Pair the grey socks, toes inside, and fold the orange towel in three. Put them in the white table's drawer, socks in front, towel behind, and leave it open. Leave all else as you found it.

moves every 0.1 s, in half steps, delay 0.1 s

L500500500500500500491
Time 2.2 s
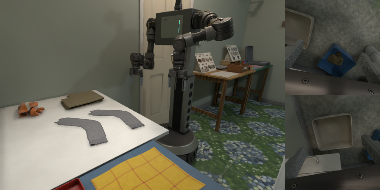C519 R489584576500600500570500428110e517552644 L559574507500600500570500429110e610482486

L489492504500512500500e486486498
L474482510498532499481e464470498
L456468516498556499500e439448500
L444460519498572499486e429442504
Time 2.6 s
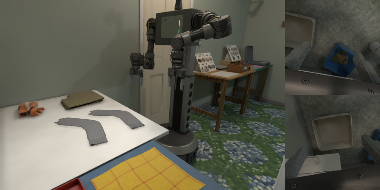C519 R489584576500600500570500429110e517552644 L554570509500600499553499415087e603477485

L438456523498578499500e429450509
L437456525496582498489e428460515
L438454523496582498500e431456518
Re500500500 L436454523497582501491e435452520
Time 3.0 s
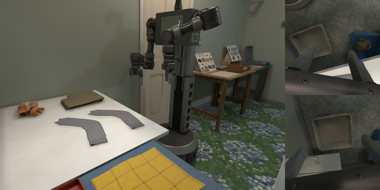C519 R489584576500600500570500429110e517551645 L541561514500600497498497400062e588467488

L436456523497582501500e441454520
L438456523496582498493
L435454524496582498500
L437456525498580499495
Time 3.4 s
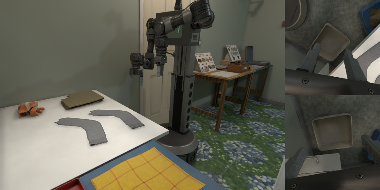C519 R489584576500600500570500429110e517552644 L528552518498600496443496418046e576458493

L435454524498582499500
L438454523497582501496e454458532
L438456523497582501500e455456535
L438456523498582499500e456456538
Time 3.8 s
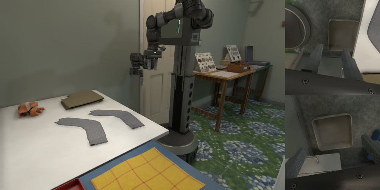C519 R489584576500600500570500429110e517552644 L515543523496600496407495464037e566450500

L435456524496582498500e457458540
L435456524496582500500e458460543
L437454525497582501500e459460545
L440456524498580499500e462458547
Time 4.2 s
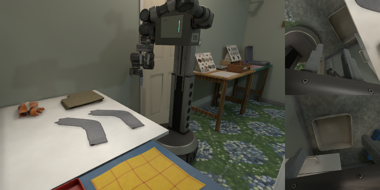C519 R489584576500600500570500429110e517552644 L501533528494600497402495521037e557441509

L445460522498572499500e466466544
L454468517497560501500e473474536
L471480512499538502500
L488492503500516500500
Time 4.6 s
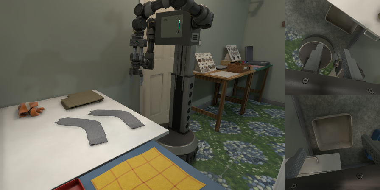C519 R489584576500600500570500429110e517552644 L492527532493600498420496560037e552435516

L498498499500504500500
hold
hold
hold
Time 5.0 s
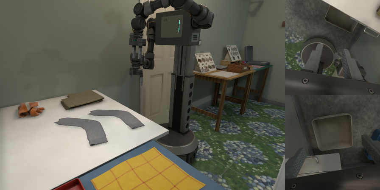C519 R489584576500600500570500429110e517552644 L491526532493600498421496561037e551435517

B500500505
B500500513
B500500523
L505500498 B500500532
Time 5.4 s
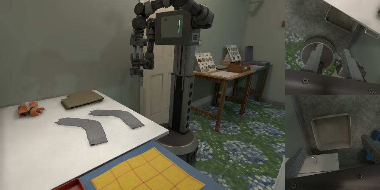C519 R491584573500600500572500431110e517552642 L495526529494600498419496558037e556435515

B500500540
R503500499 B500500548
B500500554
B500500560
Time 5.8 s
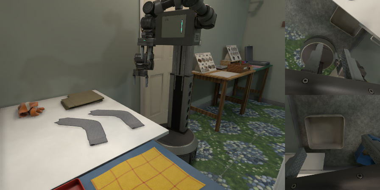C519 R501584560500600500581500442110e517552632 L511526517494600497411496546037e573435512

R501498498 L503500499 B500500566
B500500571
B500500576
B500500578
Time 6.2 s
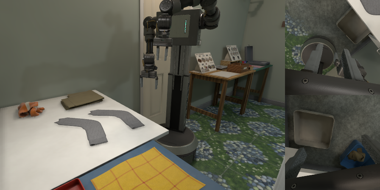C519 R519584543500600500592500460110e519552618 L539527504495600496404496526037e600435512

R502500501 B500500581
B500500582
B500500582
B500500581
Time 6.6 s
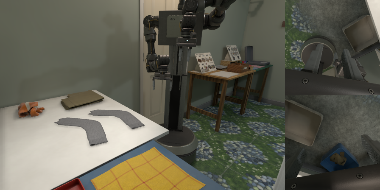C519 R544584530500600500599500484110e526552602 L573527496496600495400496502037e630435519

B500500580
B500500576
B500500572
B500500568
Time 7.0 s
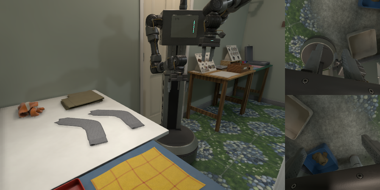C519 R570584523500600500600500508110e536552589 L606527497497600494402496479037e656435533

B500500562
R497500501 B500500556
B500500549
B500500541
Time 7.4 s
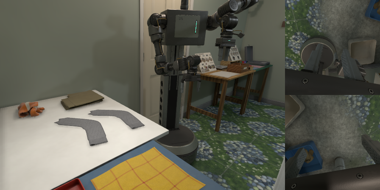C519 R590584522500600500597500525110e545552581 L630527503498600493408496462037e673435547

B500500534
L496500498 B500500525
R498500499 B500500516
R496500498 L496500498 B500500507
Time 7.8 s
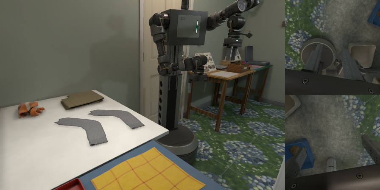C519 R599584523500600500595500532110e549552578 L640527507499600493411496455037e680435554

hold
hold
hold
hold
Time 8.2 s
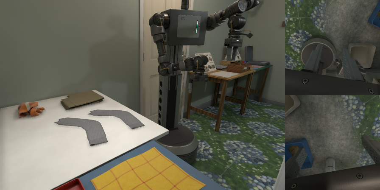C519 R599584523500600500595500533110e549552578 L640527506499600493411496454037e680435554

hold
B502500499
B508500494
B517500485
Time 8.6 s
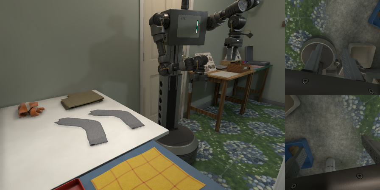C519 R598584522500600500595500532110e549552577 L640526506499600493411496455037e679435552

B528499476
R499504493 L499504491 B538499468
B546498463
L499504493 B553498457
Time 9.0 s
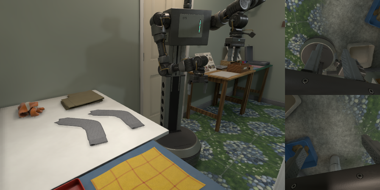C519 R592584506500600500597500523110e548552566 L632526486498600493407496463037e676435529

B559497451
R498500499 B563497448
L496500498 B566497446
B567497446
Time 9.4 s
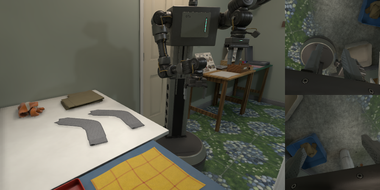C519 R579584481500600500600500508110e545552546 L615527454497600494403496478037e665435491

B567496444
B565497446
R497500501 B560497452
B555497456
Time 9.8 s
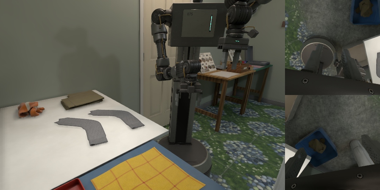C519 R560584456500600500600500492110e538552527 L591527424496600495400496494037e647435452

B548498460
B540498468
B531499475
R503498503 L502498505 B521499484
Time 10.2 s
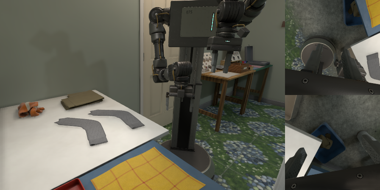C519 R546584442500600500598500481110e532552515 L574527407496600495400496505037e632435429

L506496507 B510499492
R505496504 B503499497
hold
B501499497
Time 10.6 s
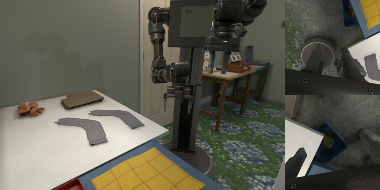C519 R545584440500600500598500480110e531552513 L573526406496600495400496506037e631435426

B503499496
B505499495
B505499495
B506499495
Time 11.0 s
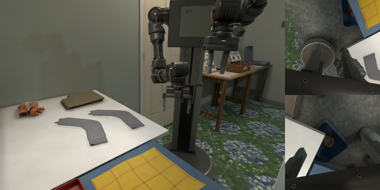C519 R543584439500600500598500479110e530552512 L570527404496600495400496508037e629435424

B507499495
B508499495
B508499495
B509499494
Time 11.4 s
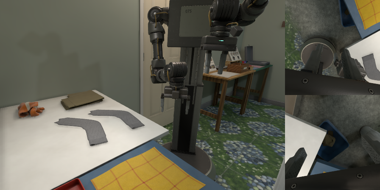C519 R541584437500600500597500477110e529552510 L567526401495600495401496509037e626435420

B509499493
B510499493
B510499493
B510499493
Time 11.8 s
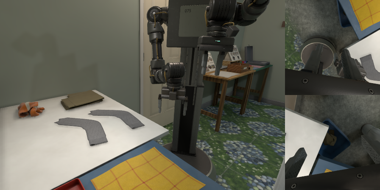C519 R537584434500600500597500474110e527552508 L562527398495600495401496512037e622435415

B511499492
B511499492
B511499493
B510499493
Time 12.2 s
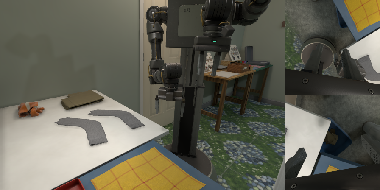C519 R533584431500600500596500472110e525552505 L557527394495600495401496515037e617435410

B510499493
B510499493
B509499493
B508499494
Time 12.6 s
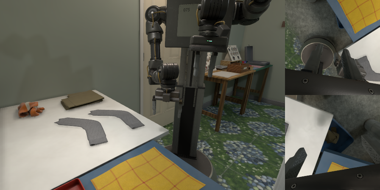C519 R529584428500600500595500469110e523552502 L553527391495600495402496517037e613435405

B508499494
B508499494
B507500496
B506500496
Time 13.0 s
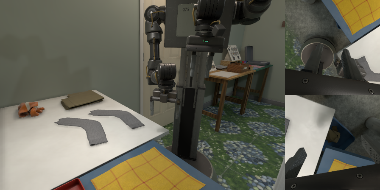C519 R527584426500600500595500468110e521552500 L549527388495600495402496519037e610435401

B505500496
B503500496
B502500497
B502500496
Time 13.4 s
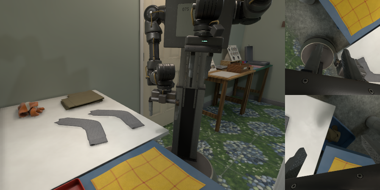C519 R525584425500600500594500467110e521552499 L548527387495600495402496519037e608435400

hold
hold
hold
B501500499
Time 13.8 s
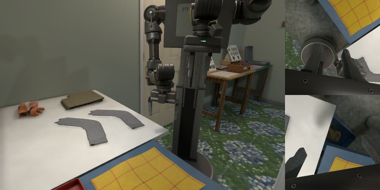C519 R525584425500600500594500467110e521552499 L547527387495600495402496520037e608435399

B501500498
B502500498
hold
B502500499
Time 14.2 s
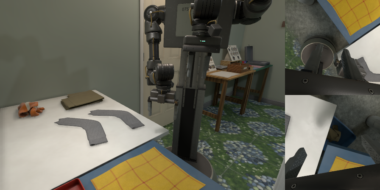C519 R524584425500600500594500466110e520552499 L546527386495600495402496520037e607435398

B503500498
B503500498
B503500498
B503500497
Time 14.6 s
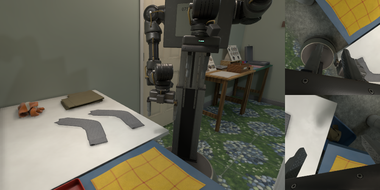C519 R523584424500600500594500465110e520552498 L545527385495600495402496521037e605435397

B504500497
B504500497
B504500497
B505500497
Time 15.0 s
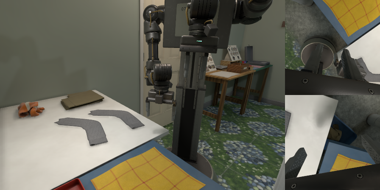C519 R521584423500600500593500465110e519552497 L543527384495600495403496522037e604435395

B505500496
B505500496
B505500496
B500500500
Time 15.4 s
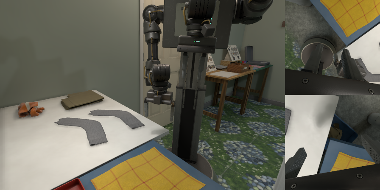C519 R519584422500600500593500463110e518552496 L540527383495600496403496523037e601435393

hold
hold
hold
hold
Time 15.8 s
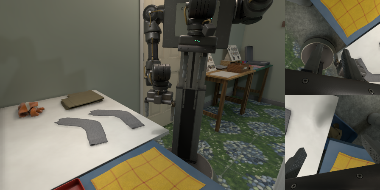C519 R520584422500600500593500464110e518552496 L542526383495600495403496523037e602435394

hold
hold
hold
hold
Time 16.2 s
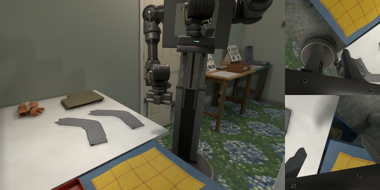C519 R520584422500600500593500464110e518552496 L541527383495600496403496523037e602435394

hold
hold
hold
hold
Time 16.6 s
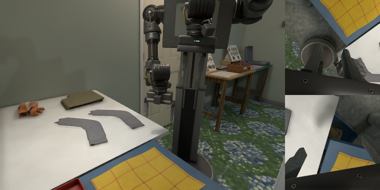C519 R520584422500600500593500464110e518552496 L541527383495600496403496523037e602435394

hold
hold
hold
B499500501
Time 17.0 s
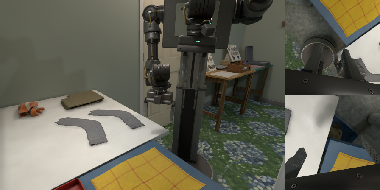C519 R520584422500600500593500464110e518552496 L541527383495600495403496523037e602435394

B497500502
B495500504
B495500504
B500500500
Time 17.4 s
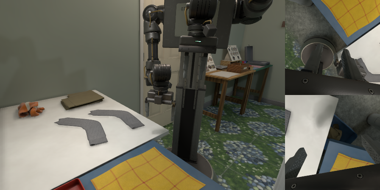C519 R522584423500600500594500465110e519552497 L543527384495600495403496522037e604435395

B502500495
B502500491
B500500485
B500500477
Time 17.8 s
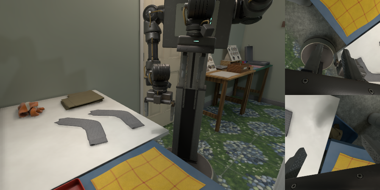C519 R519584424500600500593500462110e518552498 L539527384495600496403496524037e600435394

R500498504 B500500469
L498498504 B500500462
L496500500 B500500455
B500500449
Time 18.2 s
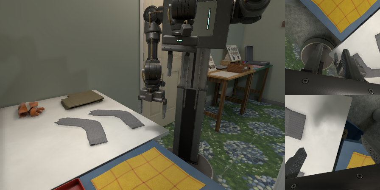C519 R509584432500600500588500452110e516552506 L525526391494600496406496535037e586435393

R497500501 B500500443
B500500438
L500498504 B500500433
B499500429
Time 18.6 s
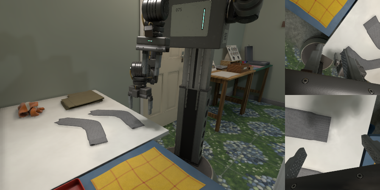C519 R494584448500600500577500437110e515552519 L502526404494600497415496552037e563435395

B499500426
B500500422
L499500502 B500500419
B500500418
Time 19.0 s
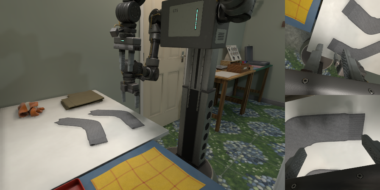C519 R480584470500600500561500420110e517552535 L477527426493600499429496570037e535435404

B500500417
B500500417
B499500417
B499500418
